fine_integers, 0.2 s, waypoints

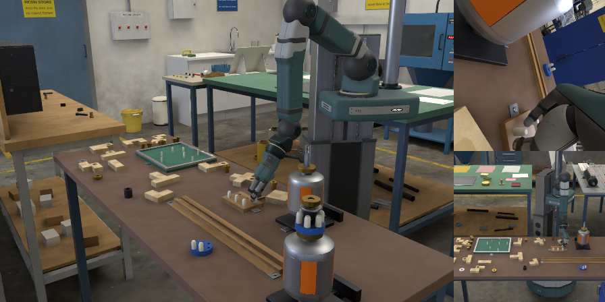R 287 -393 37, -20 -33 -92, 85 -53 0, 11, tips 15 28 125, 15 65 125, 7 44 74. Base. Camera 1526 -570 569, -95 7 -29, 8 100 -2
28698,-39255,3659,25441,14068,-5078,1121,1507,2849,12478,1531,6547,12536,654,4392,7410,0,0,0

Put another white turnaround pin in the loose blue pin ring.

28677,-39216,3440,25439,14079,-5064,1175,1521,2816,12484,1520,6614,12538,651,4387,7414,6,0,4
